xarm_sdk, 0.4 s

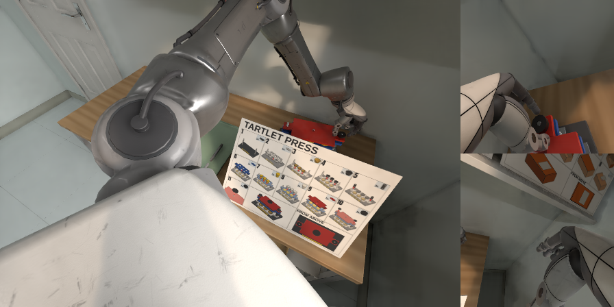R 573 -41 542, 0 0 -100, 100 0 0, 104, tips 9 -10 133, 25 112 135, 7 113 135, -11 113 131. L 723 255 119, -1 -1 -100, -83 55 1, 22, tips 14 -24 134, 17 -77 135, 7 -47 80, -11 -43 71. Base. Head 58 53. Camera 96 65 652, 32 51 -80, 84 -54 0
right.set_servo_cartesian([572.7, -40.8, 542.2, -179.8, 0.1, 90.0])
right.set_gripper_position(850)
right.move_thumb(8.8, -9.9, 133.1)
right.move_index(24.9, 112.3, 134.9)
right.move_middle(6.5, 112.7, 135.3)
right.move_ring(-11.4, 113.1, 131.3)
left.set_servo_cartesian([722.6, 254.7, 119.1, 179.7, -0.7, -123.5])
left.set_gripper_position(180)
left.move_thumb(14.2, -24.0, 134.1)
left.move_index(16.7, -77.1, 135.3)
left.move_middle(6.6, -47.2, 79.8)
left.move_ring(-10.9, -43.4, 71.3)
base.move(0.0, 0.0, 0.0)
head.move(57.6, 52.8)

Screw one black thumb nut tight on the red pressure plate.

right.set_servo_cartesian([573.0, -42.3, 542.1, -179.8, 0.0, 90.0])
right.move_ring(-11.4, 113.0, 131.4)
left.set_servo_cartesian([724.1, 255.6, 120.9, 180.3, -0.5, -72.7])
left.move_thumb(14.0, -24.6, 134.1)
left.move_index(16.5, -76.7, 135.2)
left.move_middle(6.6, -47.3, 80.1)
left.move_ring(-10.9, -43.5, 70.9)
